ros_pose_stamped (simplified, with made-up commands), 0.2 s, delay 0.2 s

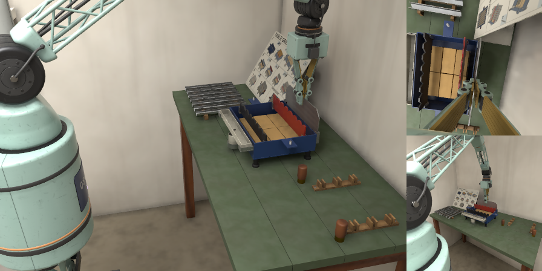R 910 303 176, 0 0 -100, 100 6 0, 2. Base. Camera 337 -987 795, 13 86 -49, 99 -17 -3
pose: {position: {x: 0.9101, y: 0.3032, z: 0.1765}, orientation: {x: 0.687, y: 0.727, z: 0.000, w: 0.001}}
gripper: {position: 0.0020}
base: {forward: 0.0000, left: 0.0000, turn_left: 0.000}

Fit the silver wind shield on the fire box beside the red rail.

pose: {position: {x: 0.9101, y: 0.3032, z: 0.1755}, orientation: {x: 0.686, y: 0.728, z: 0.000, w: 0.000}}
gripper: {position: 0.0170}
base: {forward: 0.0001, left: -0.0001, turn_left: 0.000}
